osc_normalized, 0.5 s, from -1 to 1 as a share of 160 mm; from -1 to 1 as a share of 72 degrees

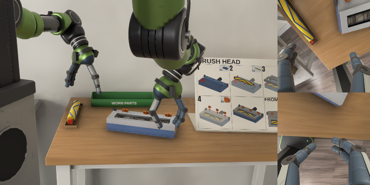R 495 -193 110, 4 -6 -100, 55 -83 8, 38, tips 0 -28 146, 12 27 147, -12 27 147. L 573 148 169, 0 0 -100, -28 -96 0, 126, tips 0 75 145, 12 -74 147, -12 -74 147. Base. Camera -372 -362 474, 91 29 -29, 31 -95 3

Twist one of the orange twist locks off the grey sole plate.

[0.001, 0.002, 0.001, 0.000, 0.000, 0.000, 0.87, 0.000, 0.090, -0.031, 0.000, -0.063, -0.019, 0.000, -0.063, -0.019, -0.005, -0.014, 0.000, -0.001, 0.003, 0.024, -1.00, 0.000, 0.000, 0.000, 0.000, 0.000, 0.000, 0.000, 0.000, 0.000, 0.000, 0.000, 0.000]
